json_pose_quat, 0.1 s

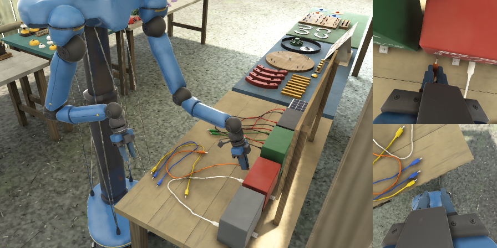R 309 -142 117, 40 0 -91, 0 -100 0, 30. L 678 255 59, 37 10 -92, 25 -97 0, 12. Base. Camera 1254 -770 1079, -57 60 -57, 71 70 4
{"right": {"position": [0.309, -0.142, 0.117], "rotation": [0.001, 0.978, 0.000, 0.207], "gripper": 0.030}, "left": {"position": [0.678, 0.255, 0.059], "rotation": [0.026, -0.972, -0.125, -0.195], "gripper": 0.012}, "base": [0.000, 0.000, 0.000]}

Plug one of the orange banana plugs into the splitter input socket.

{"left": {"position": [0.689, 0.256, 0.060], "rotation": [0.027, -0.972, -0.129, -0.195], "gripper": 0.000}}
